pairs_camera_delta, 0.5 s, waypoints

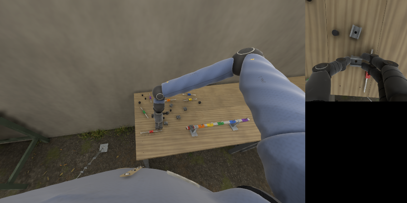R 41 191 869, 0 64 77, 16 76 -63, 27, tips 0 -26 176, 15 24 178, -15 24 178. Base. Camera 834, 0 -64 -77

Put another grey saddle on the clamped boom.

position x=+177 y=-38 z=-79 rotation rx=-0.3 ry=+0.6 rz=+0.2 grip=-15 thumb thumb_x=+0 thumb_y=+7 thumb_z=-2 index index_x=+0 index_y=-5 index_z=-1 middle middle_x=+0 middle_y=-5 middle_z=-1 | base forward=+0 left=+0 turn_left=+0.0
